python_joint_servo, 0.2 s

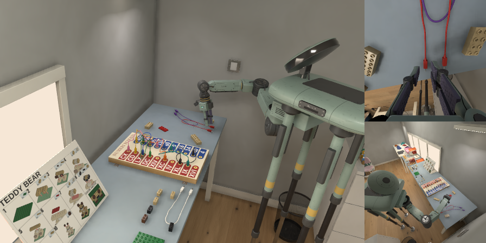R joints 40 104 -92 98 -67 99 39, 679 65 843, -25 -9 -96, 31 -95 1, 26. Torso joints 594. Base. Camera -531 1322 1749, 67 -57 -47, -62 -78 7
arm.servo_j([0.694, 1.807, -1.606, 1.705, -1.174, 1.720, 0.689])
arm.gripper.move(0.026)
torso.move(0.594)
base.move(0.000, 0.000, 0.000)

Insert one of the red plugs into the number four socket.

arm.servo_j([0.696, 1.786, -1.627, 1.718, -1.201, 1.695, 0.688])
